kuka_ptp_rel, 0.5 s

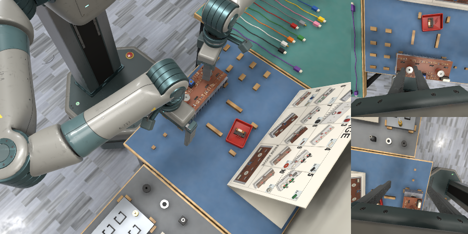R joints 89 39 -82 113 92 -97 -17, 551 -175 117, 0 0 -100, -100 -1 0, 128. L joints 87 24 -83 113 90 -96 -76, 521 51 97, 0 0 -100, 27 -96 0, 30. Torso joints 623. Base. Camera 767 -409 920, -25 31 -92, 76 65 0

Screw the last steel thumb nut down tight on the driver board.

R: PTP_REL {A1 -0.13, A2 0.01, A3 -0.07, A4 0.03, A5 -0.15, A6 0.10, A7 0.00}
R: GRIP(128.0)
L: PTP_REL {A1 -0.08, A2 0.02, A3 -0.13, A4 -0.19, A5 0.11, A6 0.20, A7 60.69}
SET_torso({t1 1.5})
